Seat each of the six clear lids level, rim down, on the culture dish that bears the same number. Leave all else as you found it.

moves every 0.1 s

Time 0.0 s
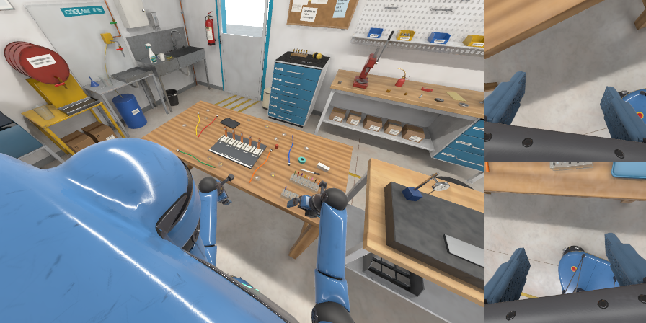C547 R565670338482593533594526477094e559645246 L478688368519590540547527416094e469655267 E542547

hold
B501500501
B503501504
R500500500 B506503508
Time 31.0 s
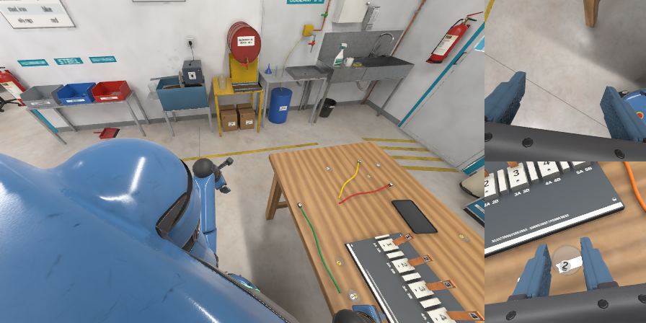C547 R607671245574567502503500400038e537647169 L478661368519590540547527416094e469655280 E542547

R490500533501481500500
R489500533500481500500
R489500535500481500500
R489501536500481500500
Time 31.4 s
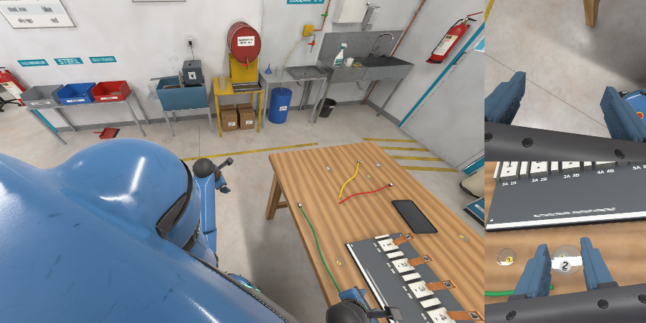C547 R603671258571567521529500404038e540648170 L478660368519590540547527416094e469655280 E542547

R489503537500482500500
R488507538501482500500
R488513538501481501500
R488518536500482501500
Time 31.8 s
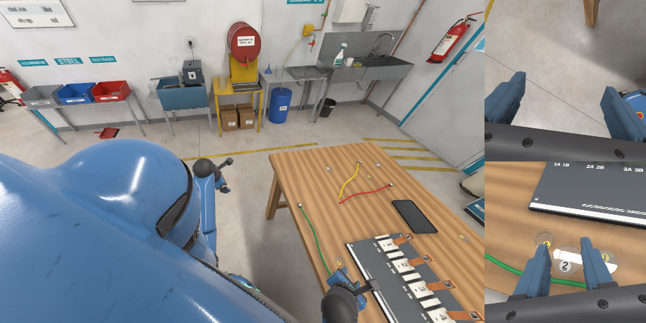C547 R597676277561567542557500418038e543650174 L478661368519590540547527416094e469655280 E542547

R491518528500486500500
R493516519501490500500
R496510510501495500500
R499503502500498500500
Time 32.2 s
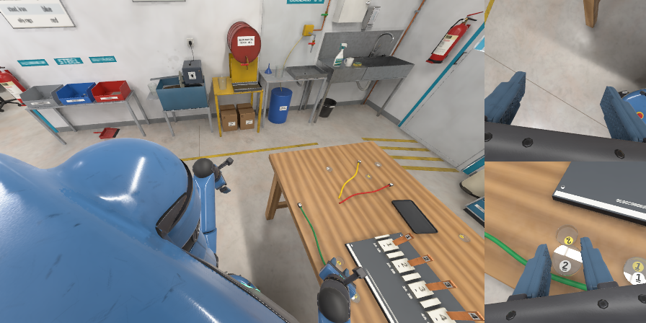C547 R594681284556567550567500426038e543651177 L478661368519590540547527416094e469655280 E542547

hold
hold
R510501507
R519503515
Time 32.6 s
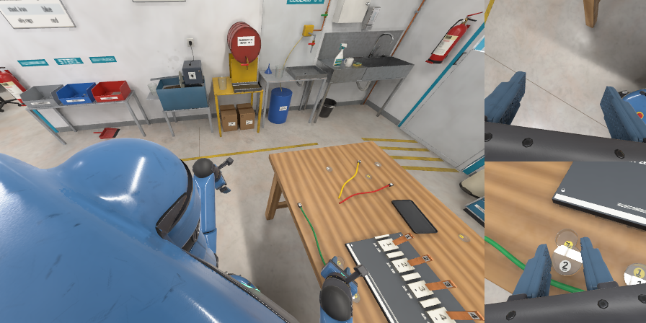C546 R596681285555567550567500426038e543651179 L478660368519590540547527416094e469655280 E542547

R520506517
R518508515
R511509508
R503509502
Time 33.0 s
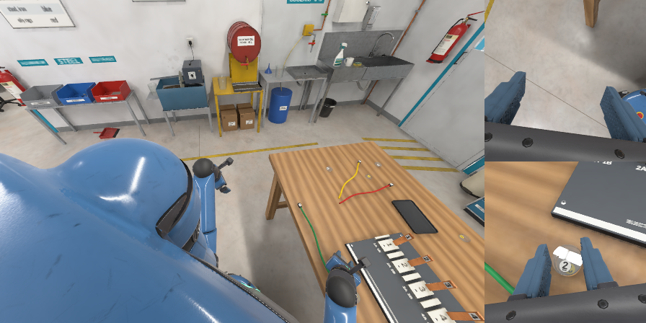C547 R603685291555567550567500426038e543653187 L478661368519590540547527416094e468655280 E542547

R499508499
R499506499
R500504500
hold
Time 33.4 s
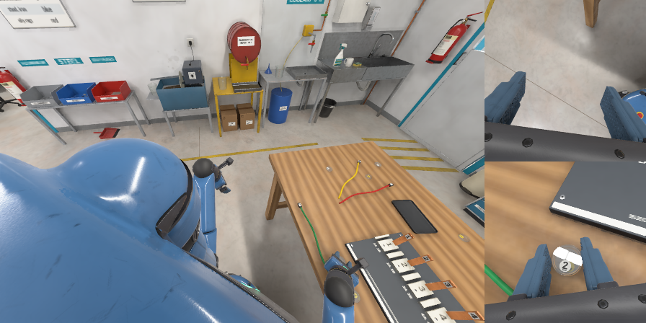C547 R603688291555567550567500426038e543653187 L478661368519590540547527416094e469655280 E542547

hold
R500500500500500500514
hold
hold
R500500500
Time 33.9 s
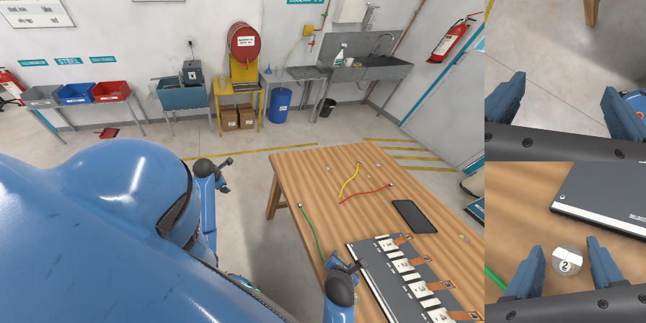C547 R603688291555567550567500426053e543653187 L478661368519590540547527416094e469655280 E542547

R500498500
R499491499500501500500
R497482497
R492473493
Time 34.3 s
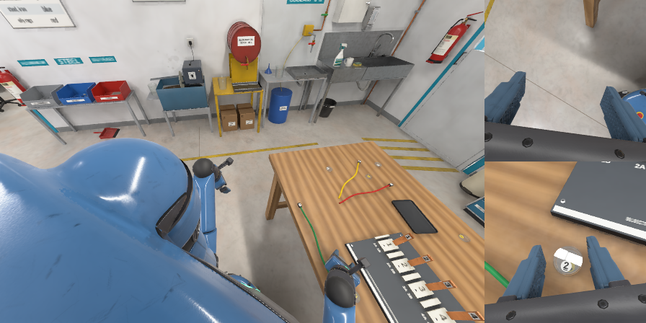C547 R603685291556567550566500425052e543653187 L478661368519590540547527416094e469655280 E542547

R487468488500501500500
R482468484
R480471482500499500500
R483479484
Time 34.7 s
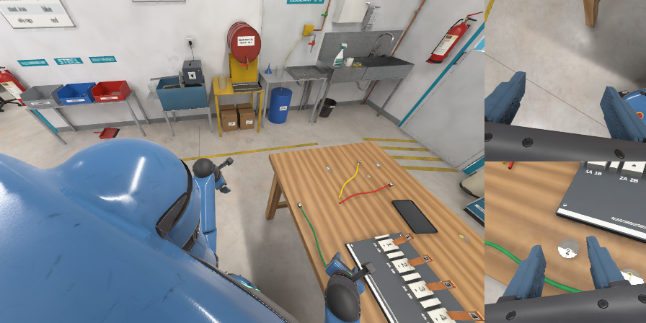C547 R595670284556567550566500425052e543651180 L478661368519590540547527416094e469655280 E542547

R488487489
R494493495
hold
hold
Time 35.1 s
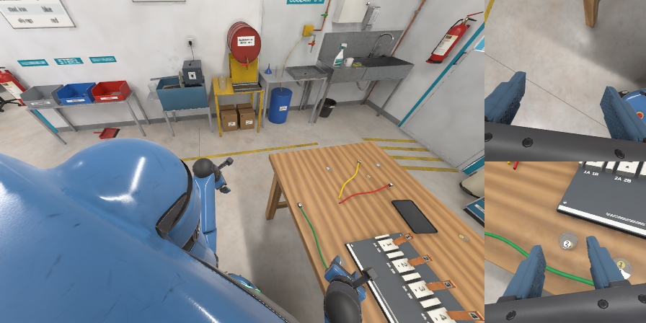C547 R592666281556567550567500425052e544651177 L478660368519590540547527416094e469655280 E542547

hold
hold
B500502499
B501504498
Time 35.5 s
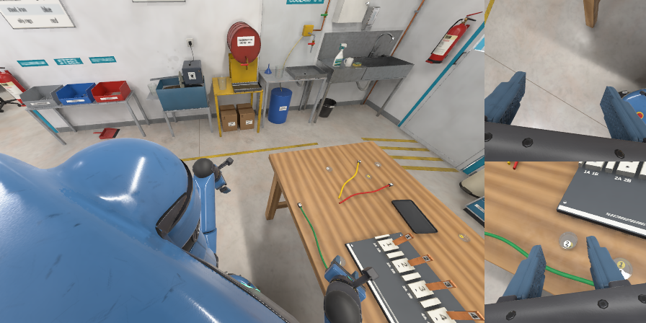C546 R592666281556567550567500425052e544651177 L478660368519590540547527416094e468655280 E542547

B501507496
B501509494
B502512492
B503515491
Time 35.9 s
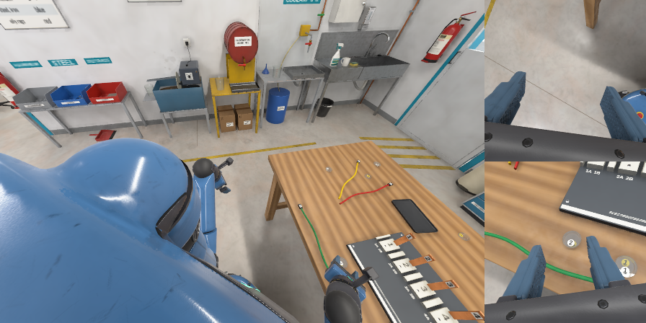C547 R592666281556567550567500425052e544651177 L478660368519590540547527416094e469655280 E542547

B503518489
B503519487
B503522485
B504525484
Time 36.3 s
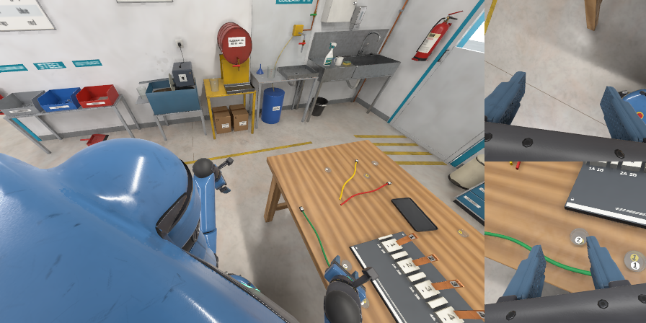C547 R592666281556567550567500425052e544651177 L478660368519590540547527416094e468655280 E542547

B504528482
B505530480
B505532479
B506534478
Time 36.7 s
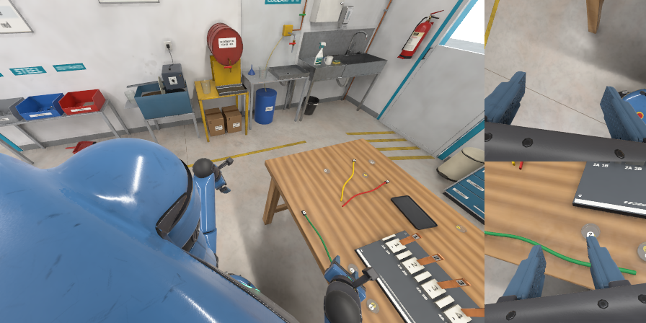C547 R592666281556567550567500425052e544651177 L478660368519590540547527416094e469655280 E542547

B506537476
B507539474
B507541473
B508543472
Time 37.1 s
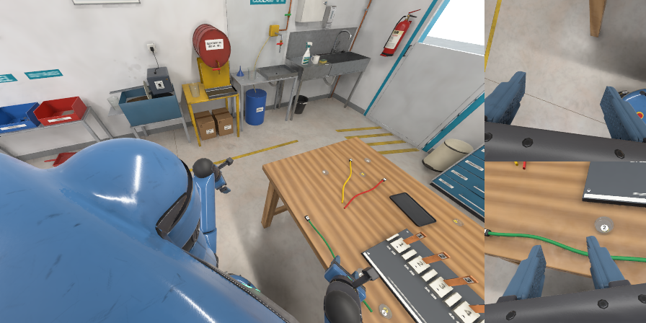C546 R592666281556567550567500425052e546651176 L478660368519590540547527416094e470655278 E542547

B508546471
B508548469
B508549468
B509551467
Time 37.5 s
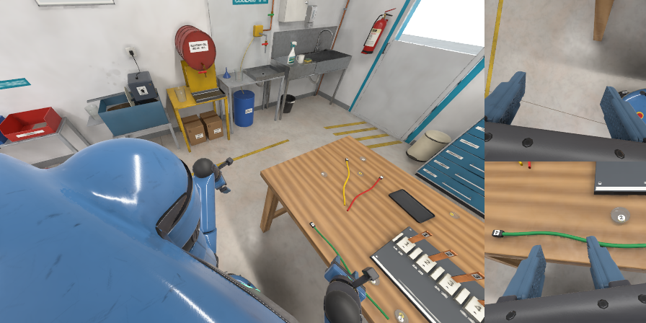C547 R592666281556567550567500425052e544651177 L478660368519590540547527416094e469655280 E542547

B510553466
B510554464
B510555464
B510557463
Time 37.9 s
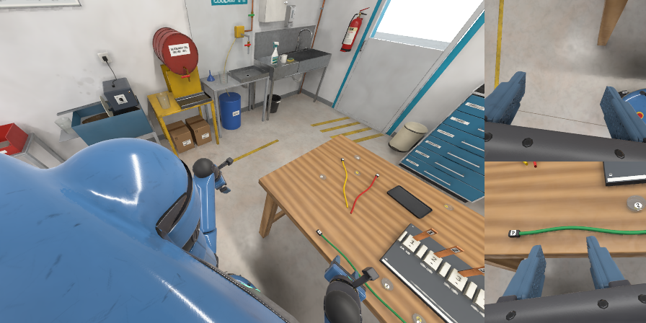C547 R592666281556567550567500425052e544651177 L478660368519590540547527416094e469655280 E542547

B510558462
B511560461
B511561461
B512561460
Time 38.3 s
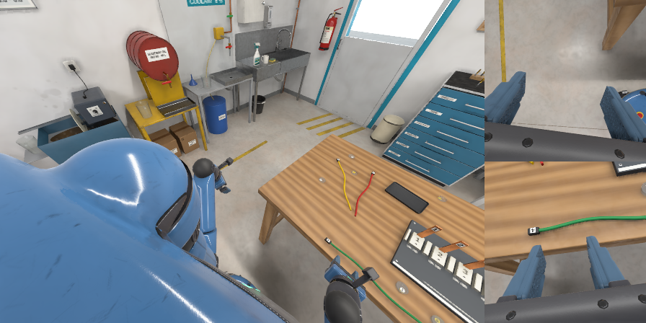C546 R592666281556567550567500425052e547651175 L478660368519590540547527416094e470655277 E542547

B512562459
B512564458
B511564458
B512565458
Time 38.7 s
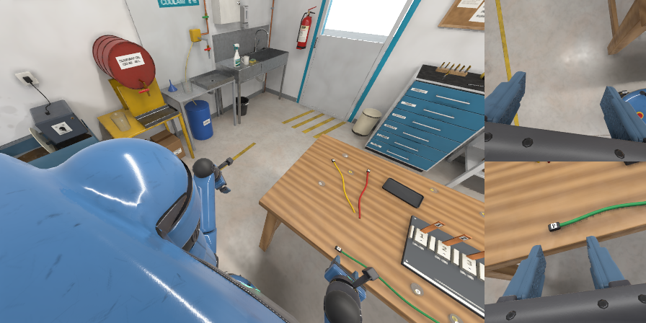C547 R592666281556567550567500425052e547651175 L478660368519590540547527416094e470655277 E542547

B512565458
B512565457
B512566457
B513567457
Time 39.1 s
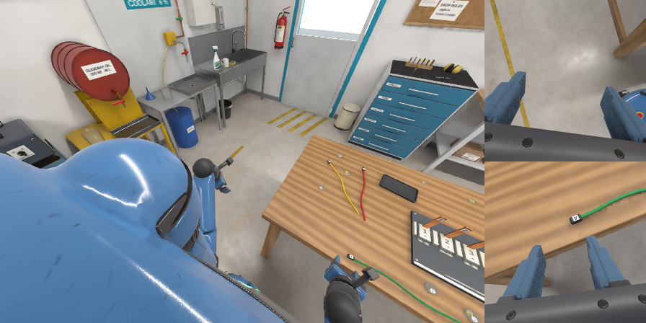C546 R592666281556567550567500425052e547651175 L478660368519590540547527416094e470655277 E542547

B513566457
B512566456
B512565457
B512565458
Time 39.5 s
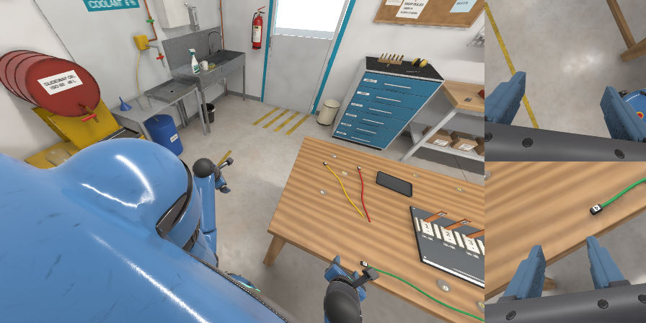C547 R592666281556567550567500425052e548651175 L478661368519590540547527416094e471655277 E542547

B512566457
B512565457
B512564458
B512563459
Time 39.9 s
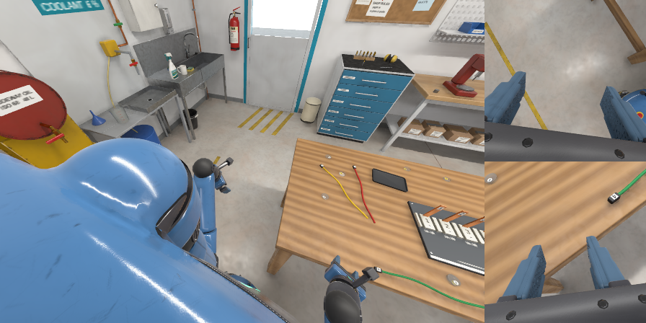C547 R592666281556567550567500425052e548651175 L478661368519590540547527416094e471655277 E542547

B512563459
B511562460
B511561461
B511560461
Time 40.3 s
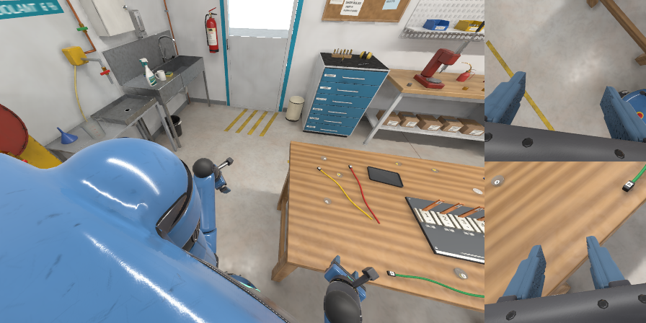C547 R592666281556567550567500425052e544651177 L478660368519590540547527416094e469655280 E542547

B511558462
B510557463
B510556463
B510554464
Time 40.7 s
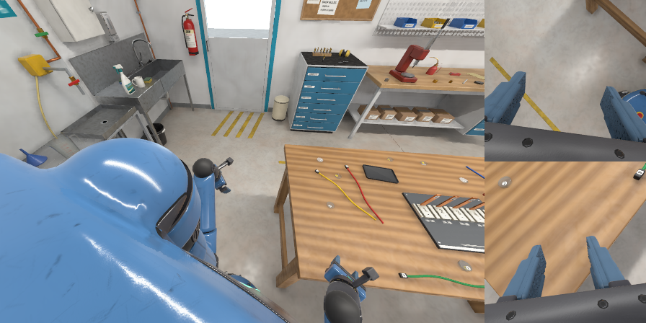C547 R592666281556567550567500425052e547651175 L478661368519590540547527416094e470655277 E542547

B509552466
B509551467
B509549468
B508547469
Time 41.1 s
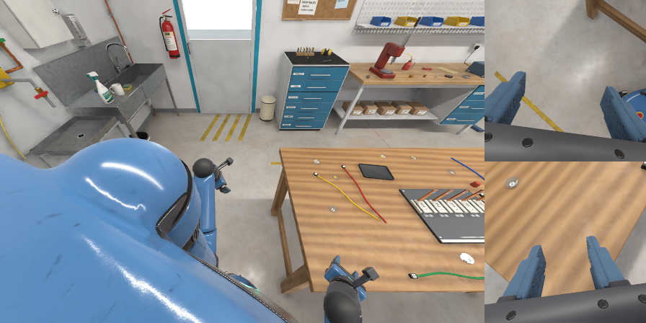C547 R592666281556567550567500425052e547651175 L478661368519590540547527416094e470655277 E542547

B507545470
B508544472
B507542473
B506539474
